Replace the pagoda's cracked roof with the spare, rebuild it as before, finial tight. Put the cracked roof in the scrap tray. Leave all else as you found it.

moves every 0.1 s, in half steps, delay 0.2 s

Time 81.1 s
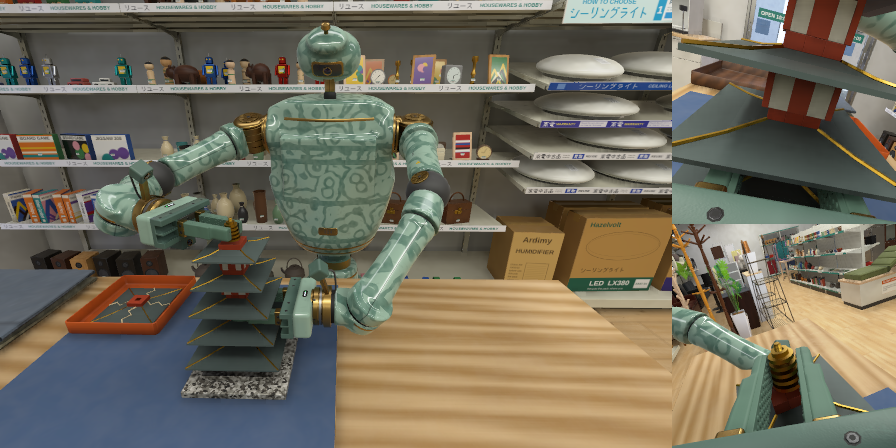C522 R460546364595506471471501404021e385546448 L458579364400500503503502600045e549545414

R499506502
R502498501
hold
hold
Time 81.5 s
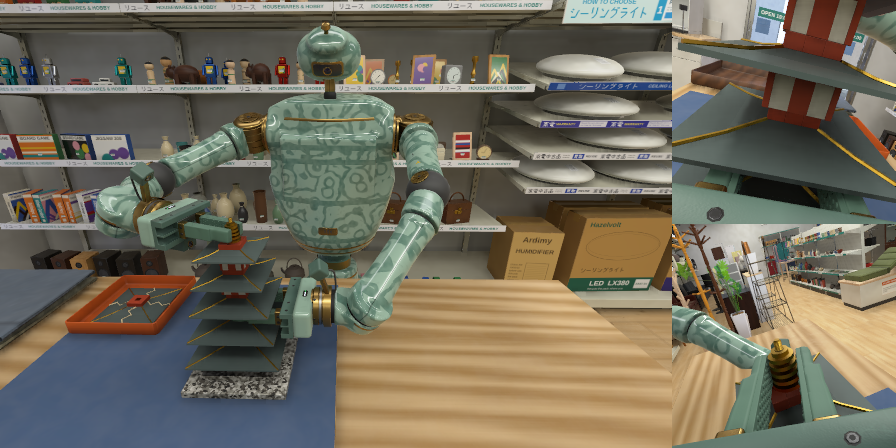C522 R460547364596506471471500404021e385546448 L458579364400500503503502600045e549545414

hold
hold
hold
R499500502500500500521
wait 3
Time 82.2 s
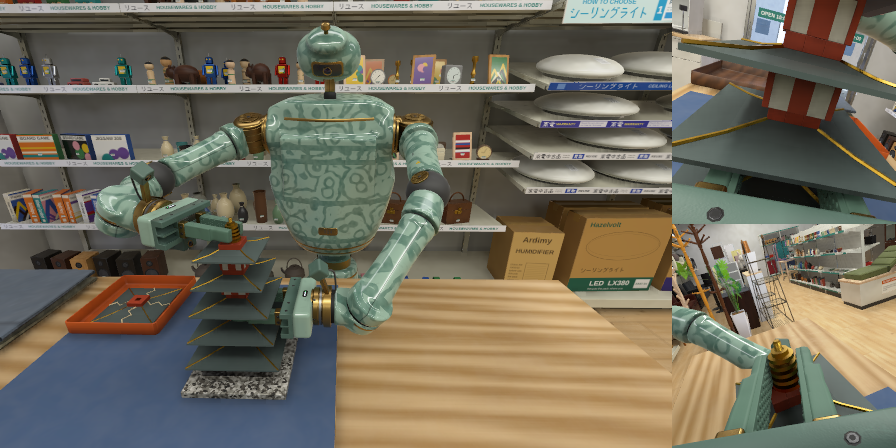C522 R460547364595506471471501404040e385546448 L458579364400500503503502600045e549545414

R499496502
R487492505
R472488510
R451482518
R440478529
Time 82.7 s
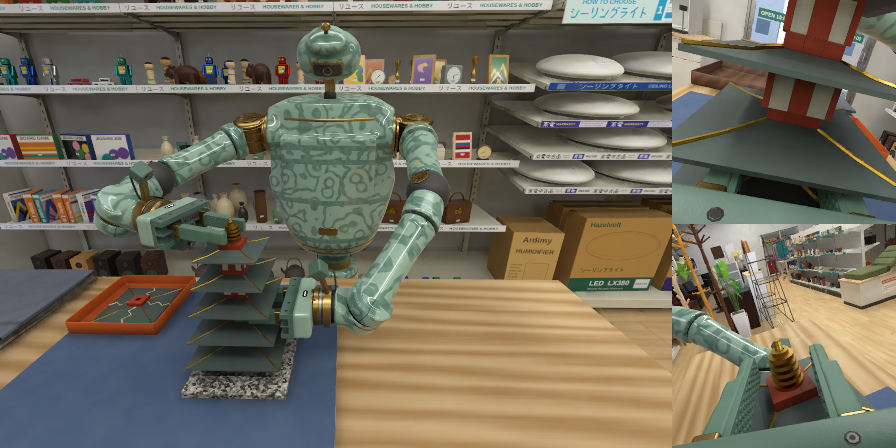C522 R459546364595506471471501404042e384545450 L458579364400500503503502600045e549545414

R451484544501498507500
R472496562505494519500
R493510590508482538500
R502524609510472554500
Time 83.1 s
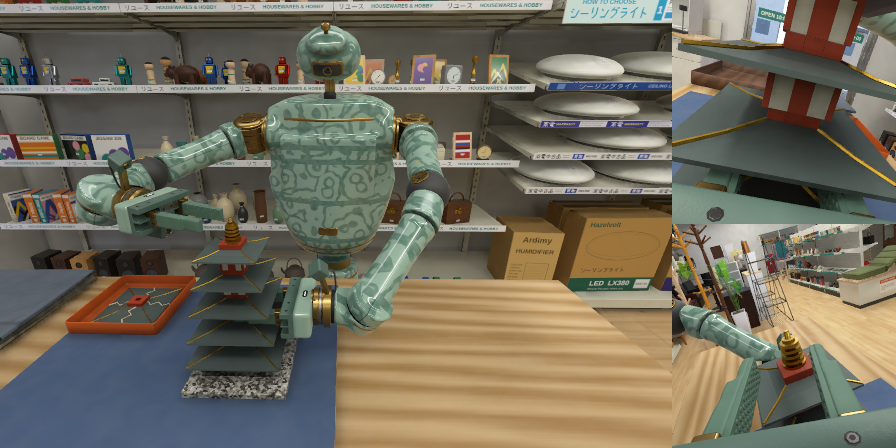C522 R449543370595508471471501404042e378543455 L458579364400500503503502600045e549545414

R506538609510464565500
R510552600507458572500
R515566584502454579500
R518580571496450581500e532440450
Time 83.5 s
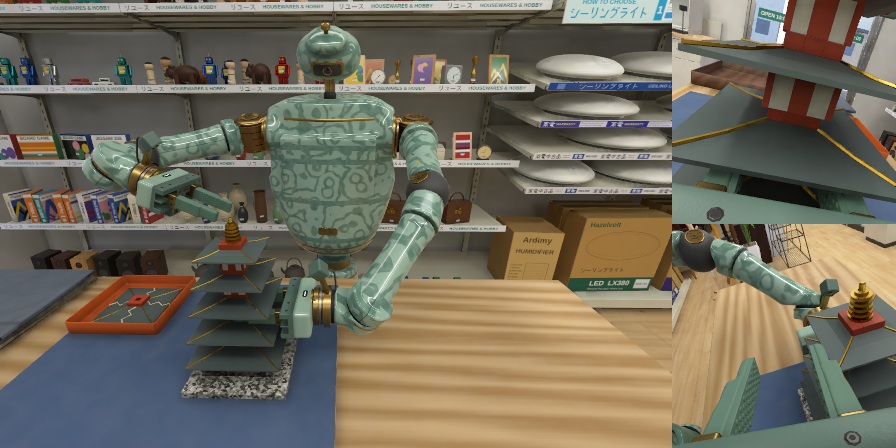C522 R449549392588547491490499400042e370529461 L458579364400500503503502600045e549545414

R520590556487448583500
R521600548479446587500
R522606540472448582500
R523608533471452570500
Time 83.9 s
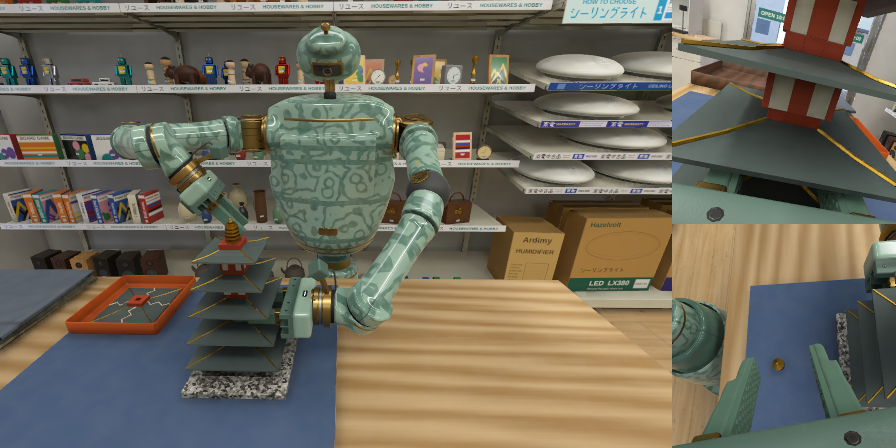C522 R453566405548587512526499403042e379519450 L458579364400500503503502600045e550545414

R519606523475466548500
R513598516482480527500
R507576509491490511500
R502550505
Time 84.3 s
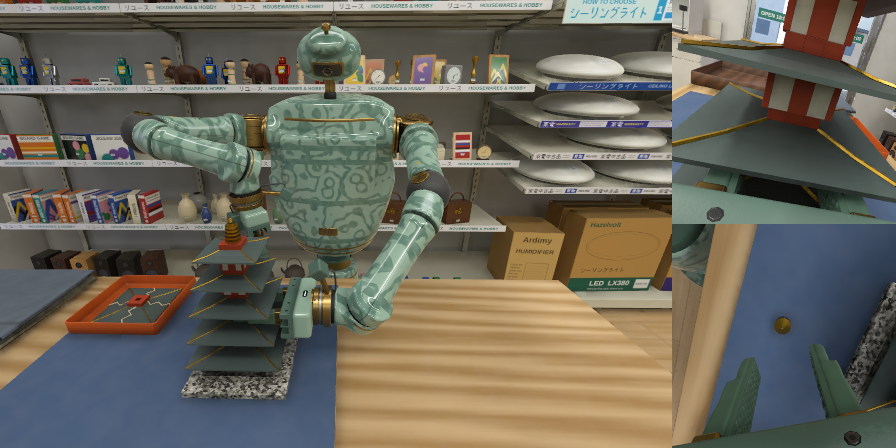C522 R457589411504600503553500415042e392518438 L458579364400500503503502600045e550545414

R501522503
hold
hold
hold
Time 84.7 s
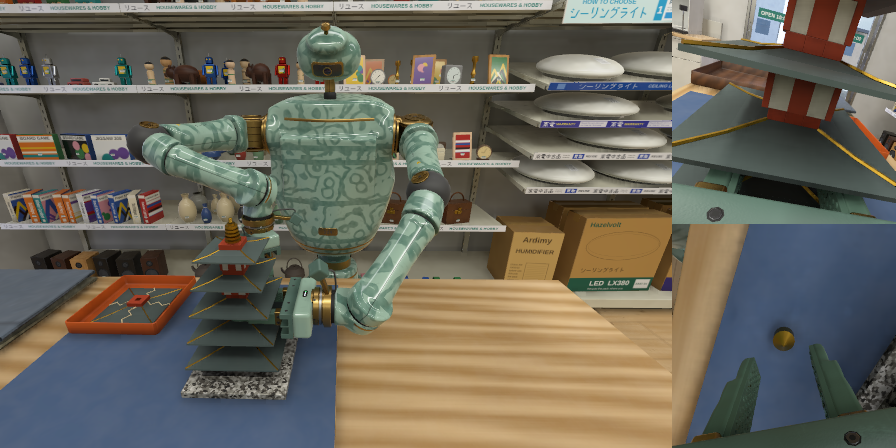C522 R458598412500600500555500417042e393522437 L458579364400500503503502600045e550545414

R500500500
R502506501
R502518501
R502532501
R501544503
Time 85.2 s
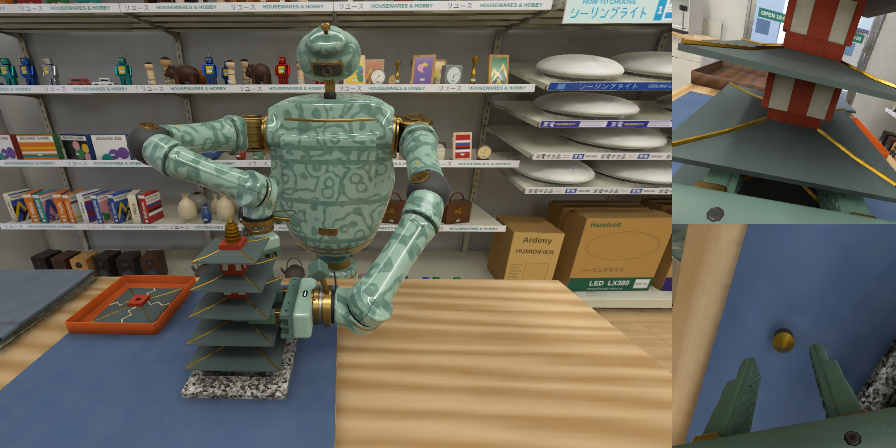C522 R458599412501600500555500417042e393522437 L458579364400500503503502600045e550545414

R501544503
R501536503
R501524503
R502516501
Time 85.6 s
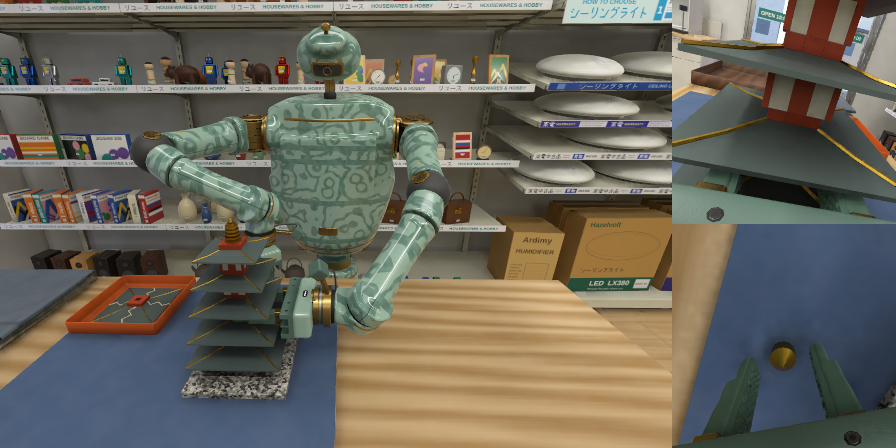C522 R458608412500600500555500417042e395528437 L458579364400500503503502600045e550545414

R500508500
hold
hold
R502498501499500502473
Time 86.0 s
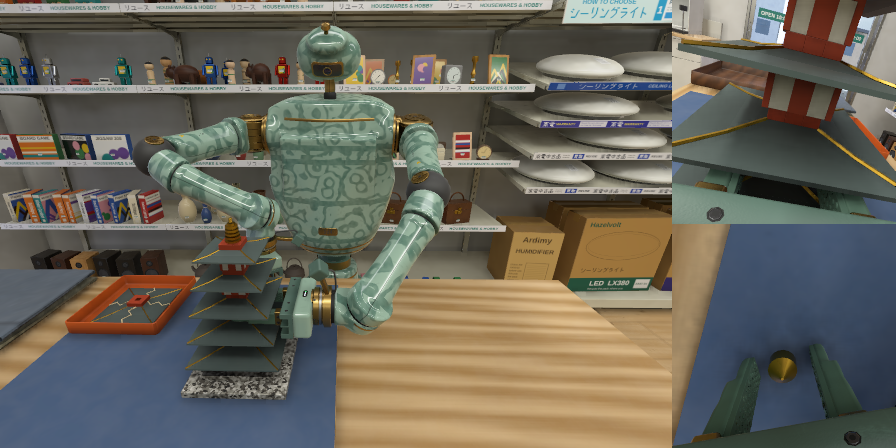C522 R458611412500600500555500417042e395529436 L458579364400500503503502600045e550545414

hold
hold
hold
R499498502
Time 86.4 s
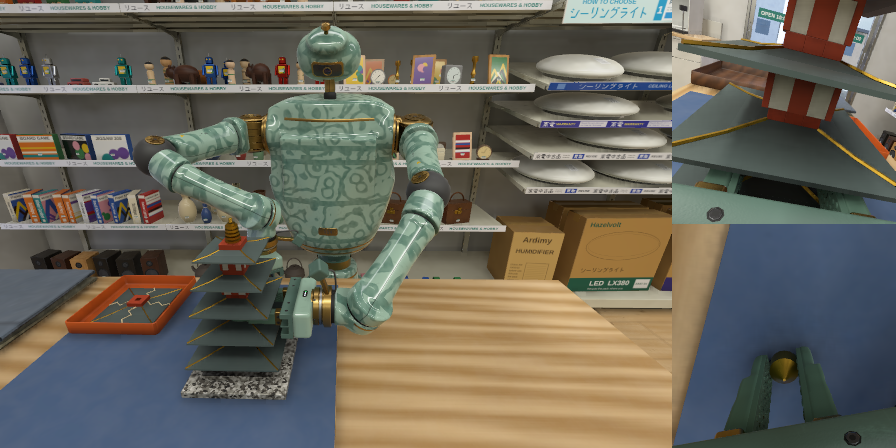C522 R458611412500600500555500417021e396529436 L458579364400500503503502600045e550545414

R499498502500500500492
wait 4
R500498500
hold
hold
hold
R499482502
R500462500
R500432496500498500500
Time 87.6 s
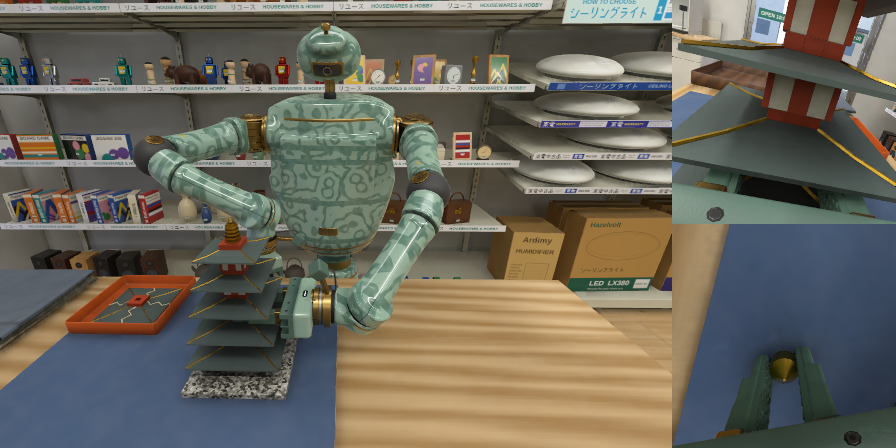C522 R458610412500600500555500417021e396529436 L458579364400500503503502600045e550545414

R499406491500494500500
R501388483500488500500
R502378475500484500500
R502376470502482501500
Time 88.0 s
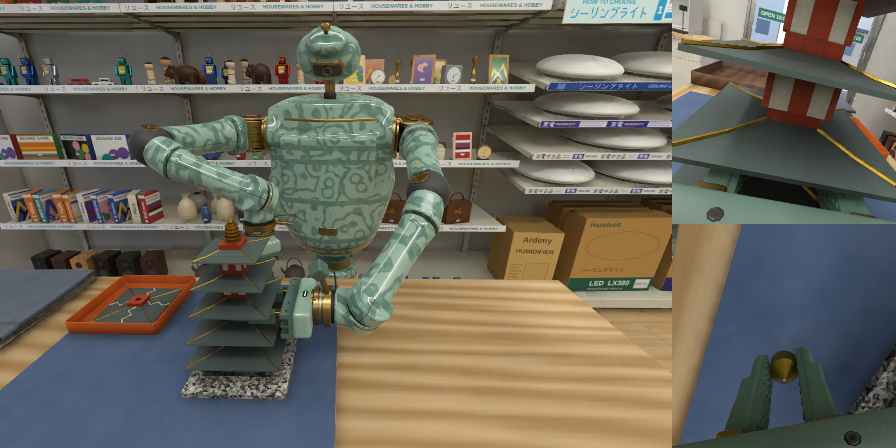C522 R458598411500600500557500418021e394521437 L458579364400500503503502600045e550545414

R502374468502480501500
R502376468500480500500
R502376468500480500500
R503376467500480500500
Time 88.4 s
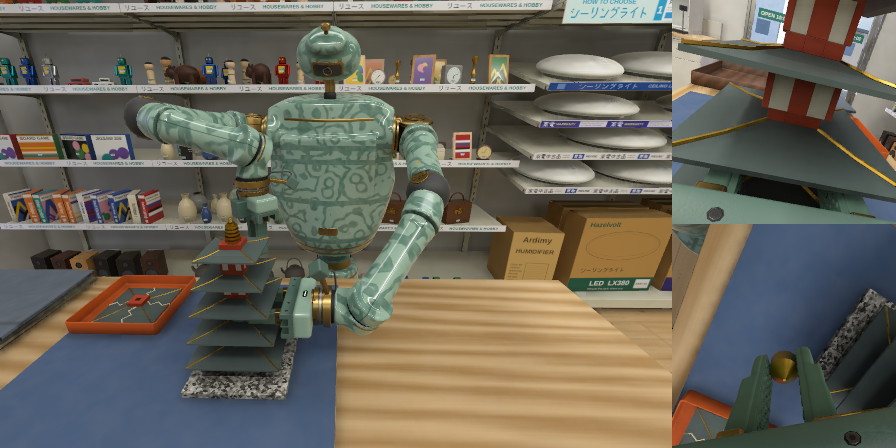C522 R458569404500600500568500427021e396502439 L458579364400500503503502600045e550545414

R503378462500480500500
R502394442499480502500
R504412417499478502500
R505446394500478500500
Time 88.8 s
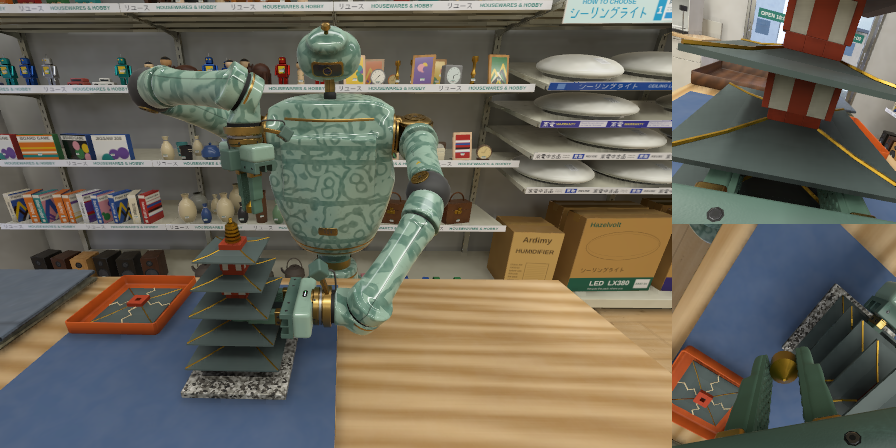C522 R458544396501600500578499437021e403489440 L458579364400500503503502600045e550545414

R504474382500478500500
R502496388497482501500
R500508407497486501500
R501520442497492501500
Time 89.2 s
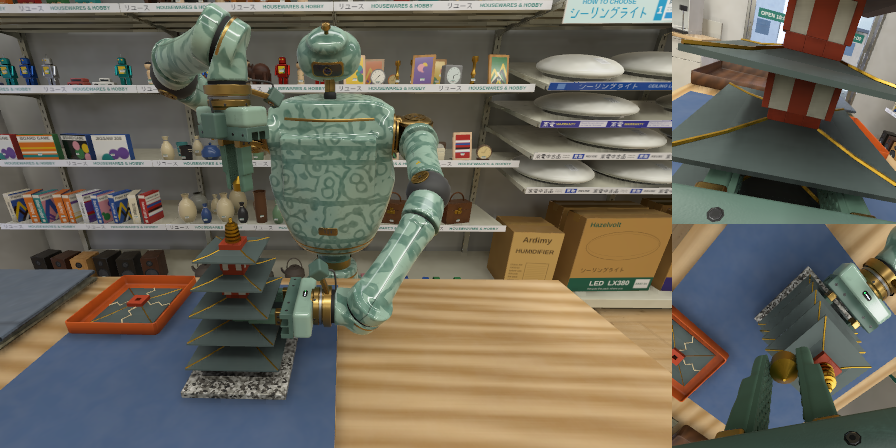C522 R459533378501600502586500449021e417487436 L458579364400500503503502600045e550545414

R499526471497496501500
R498520490
R498510499
hold
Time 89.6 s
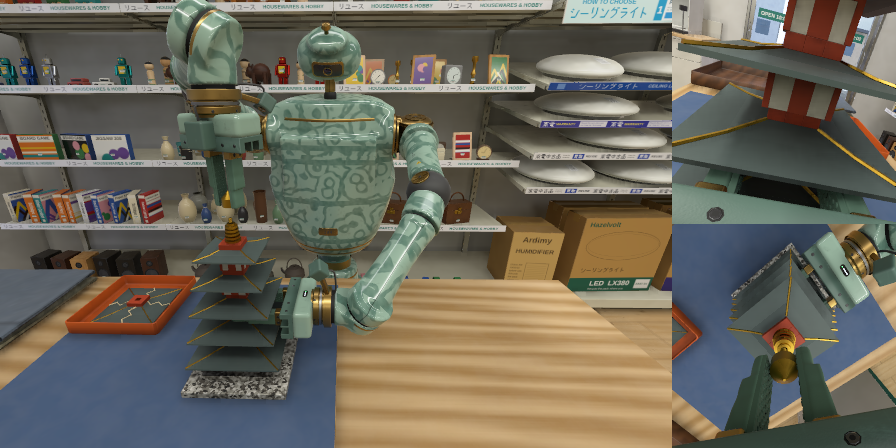C522 R459536364501600501589500455021e432493430 L458579364400500503503502600045e550545414

hold
hold
R498502504
R500504504
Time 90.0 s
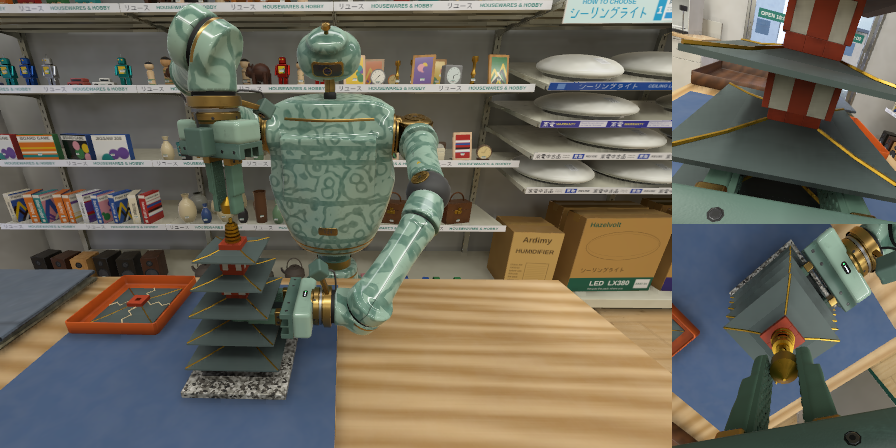C522 R459538364501600500589500455021e431493430 L458579364400500503503502600045e550545414

R500506504
R500508504
R500508504
R501508503
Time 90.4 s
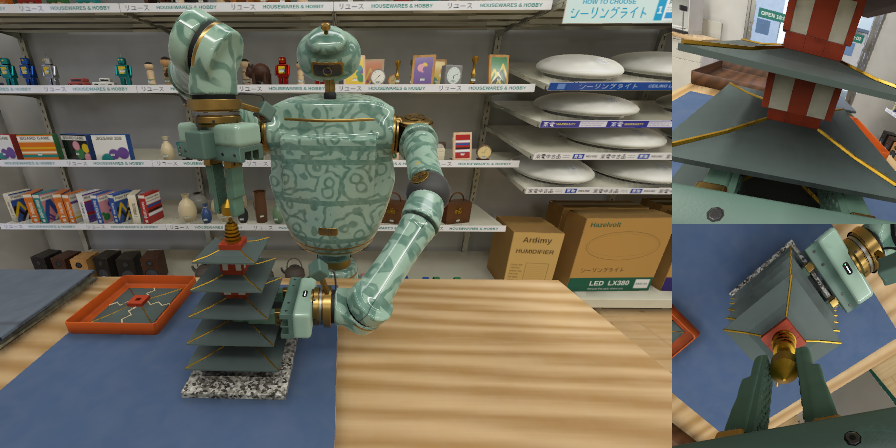C522 R459539365500600500589500455021e430494430 L458579364400500503503502600045e550545414

R499508502
R499508502
R499506502
R501504503
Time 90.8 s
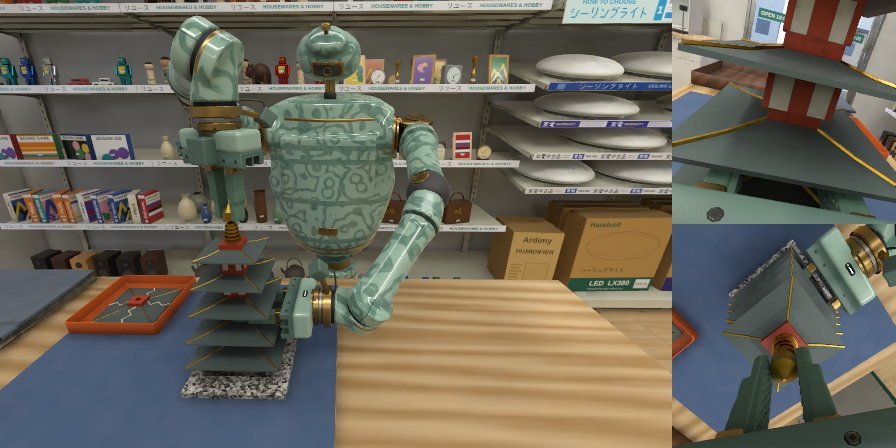C522 R459541365500600500589500455021e429494430 L458579364400500503503502600045e550545414

R501502503
hold
hold
R501500503500548500500
R501500503499598502500
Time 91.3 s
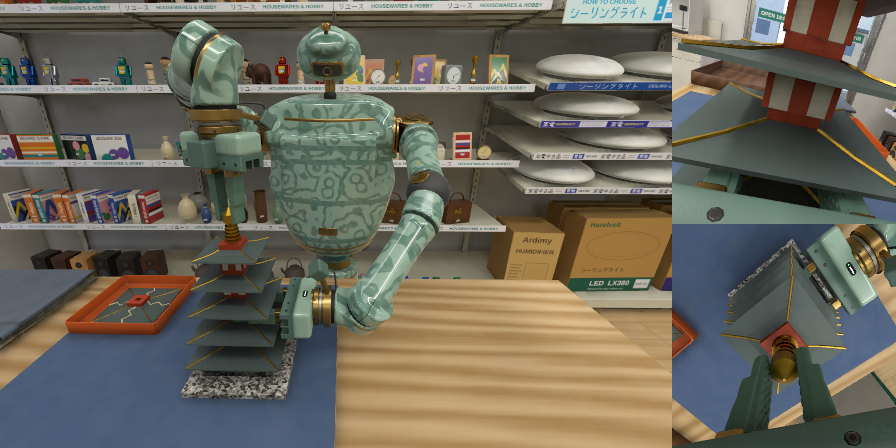C522 R459542365501600500589500455021e428494430 L458579364400500503503502600045e550545414

R502500501499622502500
R502500501500622500500
R499500502500622500500
R499500502500622500500
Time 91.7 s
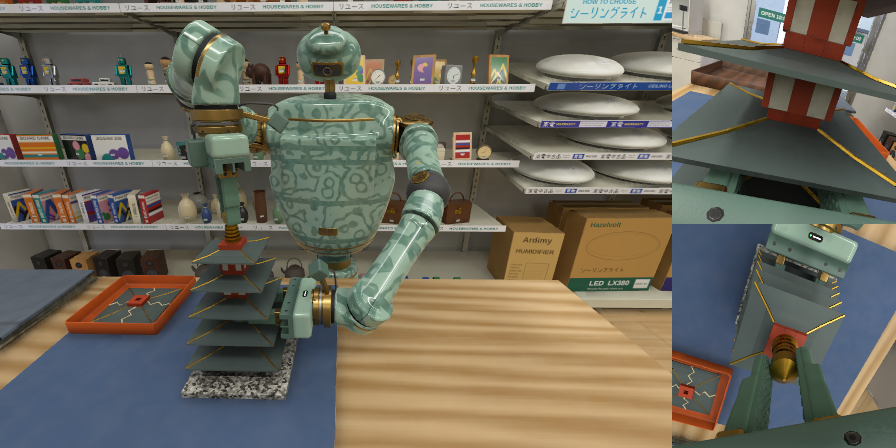C522 R459542364500600500543500410021e428495430 L458579364400500503503502600045e550545414

R499500502500622500500
R499500502500624500500
R499500502500624500500
R499500502502622501500
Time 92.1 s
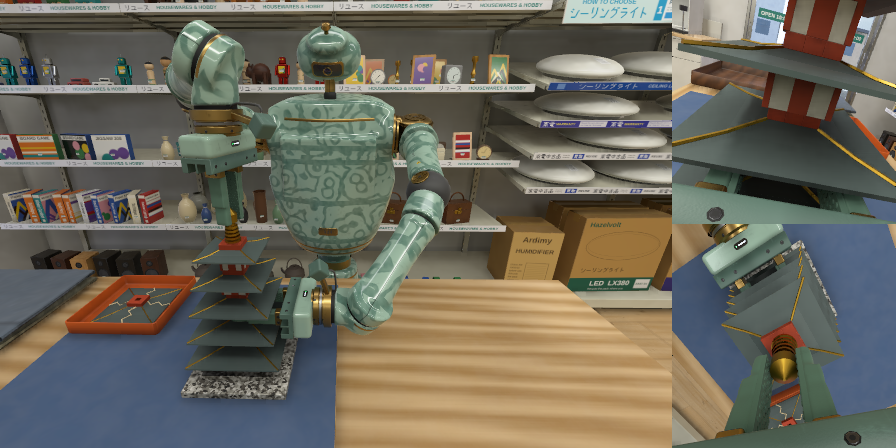C522 R459542364500600499447500415021e428495430 L458579364400500503503502600045e550545414

R499500502502622501500
R499500502500622500500
R499500502500622500500
R499500502500622500500e493512495
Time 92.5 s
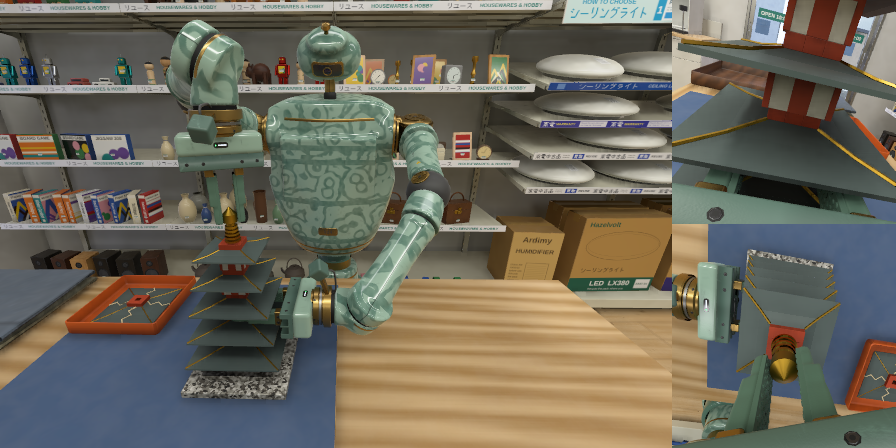C522 R459542364500600500401500486021e428496429 L458579364400500503503502600045e550545414

R498500504500624500500
R500500504500624500500
R500500504502624501500
R500500504502622501500
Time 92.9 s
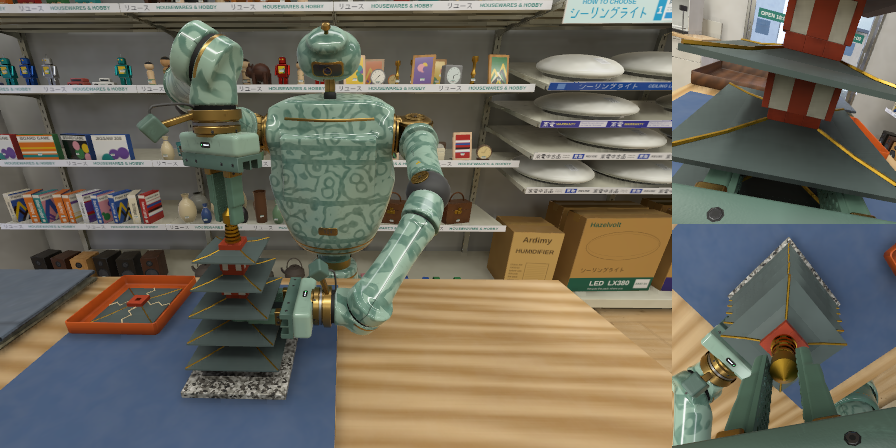C522 R459542364501600499419501559021e427498429 L458579364400500503503502600045e549545414

R501500503502622501500
R501500503502622501500
R501500503500624500500
R501500503500624500500
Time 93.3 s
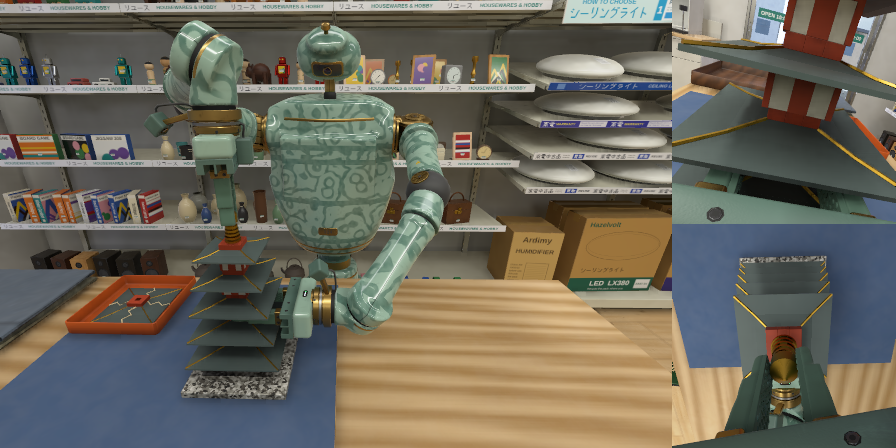C522 R458542364500600500505500600021e427499429 L458579364400500503503502600045e549545414

R501500503500622500500
R501500503500622500500
R501500503500622500500
R501500503500614500500
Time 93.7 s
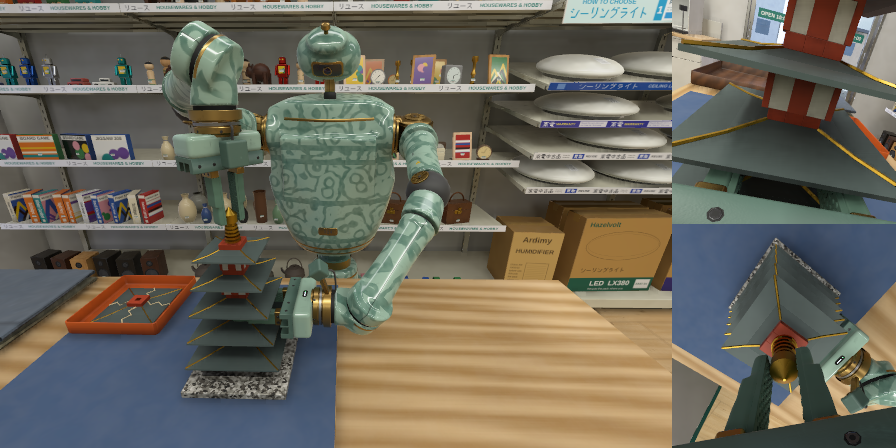C522 R459542365500600500581500559021e426500428 L458579364400500503503502600045e549545414

R501500503500574500500
R501500503500530500500
hold
hold
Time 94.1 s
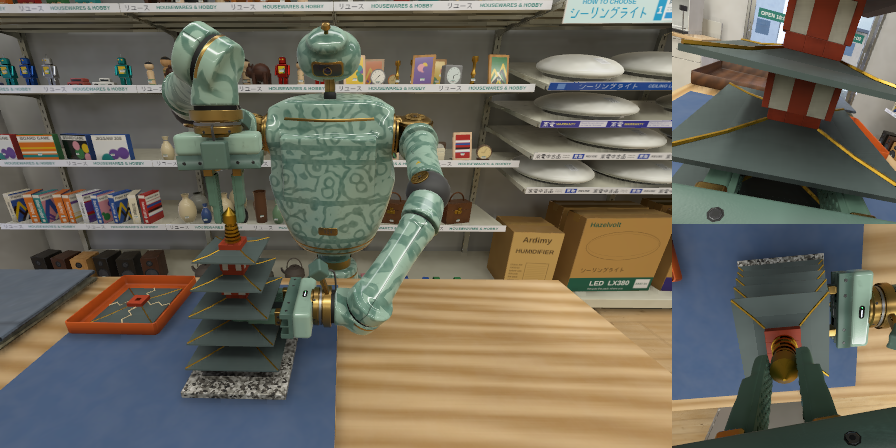C522 R459542365500600499600500509021e426501428 L458579364400500503503502600045e549545414

R501500503500450500510
R501500503500400500500
R500498500500376500500
R500498500500376500500
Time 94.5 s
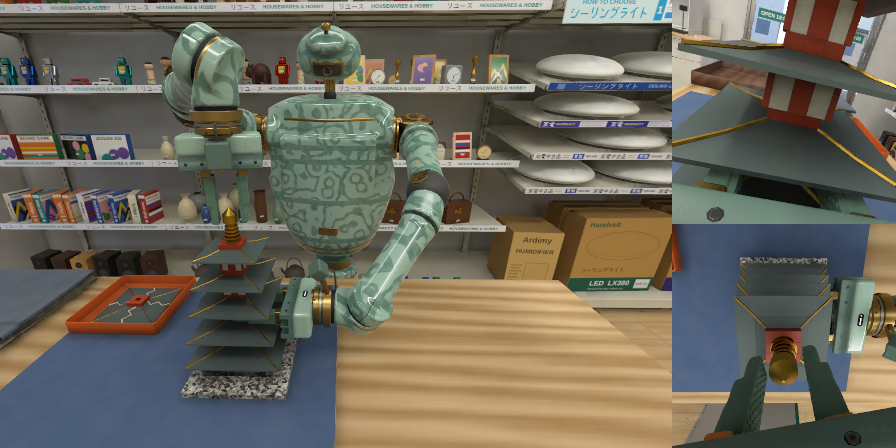C522 R459542365500600500595500531031e426501428 L458579364400500503503502600045e549545414

R500498500500374500500
R500498500500376500500
R500498500500376500500
R501498503500374500500
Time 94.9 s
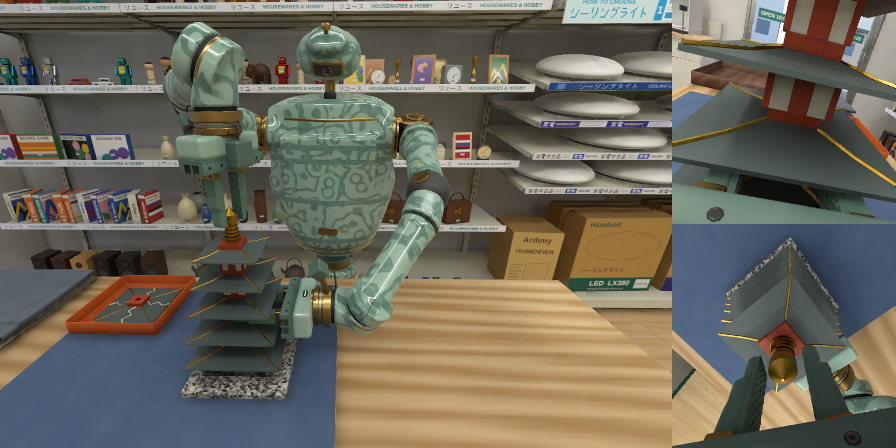C522 R459542365500600500536500593031e427499429 L458579364400500503503502600045e549545414

R501498503500376500500
R501498503498376499500
R500498500498376499500
R500498500500374500500
